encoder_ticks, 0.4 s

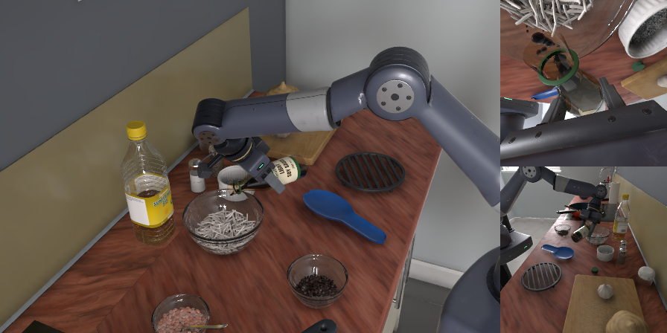R joints -29 57 46 -25 100 132, 567 181 103, -11 -54 -83, 98 -20 0, 54. Torso joints 525. Camera -86 838 757, 61 -56 -55, -70 -71 -5
1713,2698,2568,1763,3185,3548,54,525

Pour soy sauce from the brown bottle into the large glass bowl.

1712,2698,2566,1762,3187,3548,47,525
